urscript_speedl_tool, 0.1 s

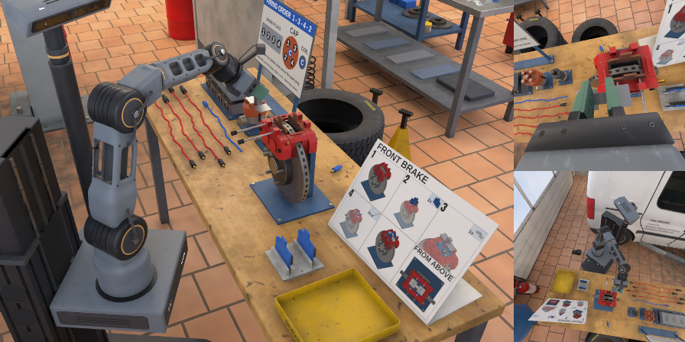R 5 665 1320, 69 66 30, 41 0 -91, 21. Base. Camera 1034, 0 58 81, 100 1 0

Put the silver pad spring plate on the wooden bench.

speedl(in_tool([-0.175, -0.133, -0.039, 0.00, 0.00, 0.00]), a=5)
rq_move(255)
set_base([0.000, 0.000, 0.00])
